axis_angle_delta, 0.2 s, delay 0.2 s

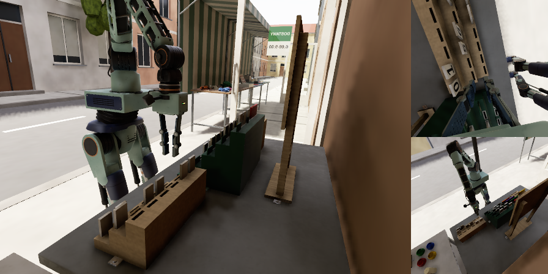R 415 -269 167, 1 0 -100, -100 5 -1, 24. Base. Camera 763 -888 422, -33 90 -29, 93 36 4

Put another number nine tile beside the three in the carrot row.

position: -1.6 -10.4 -0.4; rotation: -0.99 -0.06 -0.16 0.4
base: 0.0 0.0 0.0
